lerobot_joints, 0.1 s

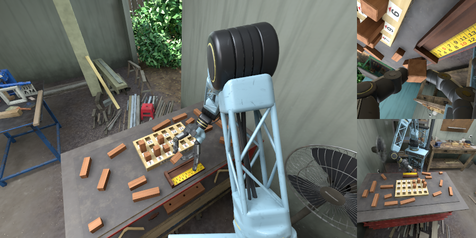R joints -17 32 -18 116 47 73 84, 532 185 151, -40 58 -71, -51 -78 -35, 25, tips 0 -25 175, 30 102 173, 0 23 178, -30 102 173. Torso joints 492. Base. Camera 25 202 823, 76 -1 -65, -2 -100 0
{"j1.pos": -17.0, "j2.pos": 31.9, "j3.pos": -17.9, "j4.pos": 115.9, "j5.pos": 47.1, "j6.pos": 72.7, "j7.pos": 84.2, "grip.pos": 16, "thumb_x.pos": 0.0, "thumb_y.pos": -24.9, "thumb_z.pos": 175.1, "index_x.pos": 30.3, "index_y.pos": 101.6, "index_z.pos": 173.4, "middle_x.pos": 0.0, "middle_y.pos": 23.5, "middle_z.pos": 177.5, "ring_x.pos": -30.3, "ring_y.pos": 102.1, "ring_z.pos": 173.4, "t1.pos": 492.3, "forward.pos": 0.0, "left.pos": 0.0, "turn_left.pos": 0.0}

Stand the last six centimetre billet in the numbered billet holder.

{"j1.pos": -12.3, "j2.pos": 32.5, "j3.pos": -13.7, "j4.pos": 112.2, "j5.pos": 45.5, "j6.pos": 73.3, "j7.pos": 62.5, "grip.pos": 7, "thumb_x.pos": 0.0, "thumb_y.pos": 1.6, "thumb_z.pos": 164.4, "index_x.pos": 30.3, "index_y.pos": 99.5, "index_z.pos": 174.6, "middle_x.pos": 0.0, "middle_y.pos": -17.5, "middle_z.pos": 156.5, "ring_x.pos": -30.3, "ring_y.pos": 99.5, "ring_z.pos": 174.8, "t1.pos": 492.2, "forward.pos": 0.1, "left.pos": 0.0, "turn_left.pos": 0.0}
